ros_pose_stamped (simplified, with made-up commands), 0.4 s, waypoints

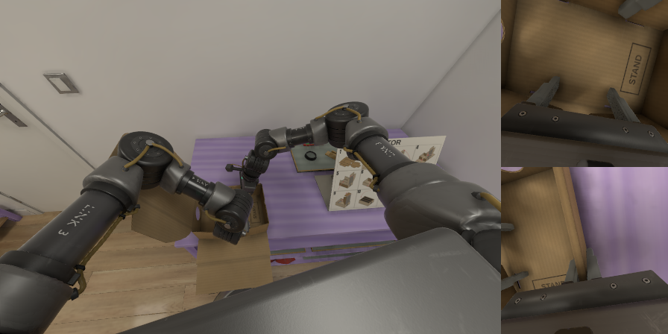R 512 -76 33, 5 34 -94, 99 -15 0, 9. L 377 -19 18, 37 -5 -93, -15 -99 0, 89. Base. Head -15 50. Camera 120 -20 671, 62 -17 -76, -26 -97 0
right_pose: {position: {x: 0.5116, y: -0.0760, z: 0.0333}, orientation: {x: -0.748, y: -0.641, z: -0.131, w: 0.112}}
right_gripper: {position: 0.0093}
left_pose: {position: {x: 0.3768, y: -0.0191, z: 0.0176}, orientation: {x: 0.979, y: -0.073, z: 0.189, w: 0.014}}
left_gripper: {position: 0.0895}
base: {forward: 0.0000, left: 0.0000, turn_left: 0.000}
head: {pan: -0.261, tilt: 0.871}

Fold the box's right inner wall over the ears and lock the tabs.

right_pose: {position: {x: 0.5124, y: -0.0772, z: 0.0163}, orientation: {x: -0.749, y: -0.639, z: -0.130, w: 0.113}}
right_gripper: {position: 0.0074}
left_pose: {position: {x: 0.3780, y: -0.0186, z: 0.0083}, orientation: {x: 0.979, y: -0.073, z: 0.188, w: 0.014}}
base: {forward: -0.0001, left: 0.0000, turn_left: 0.000}
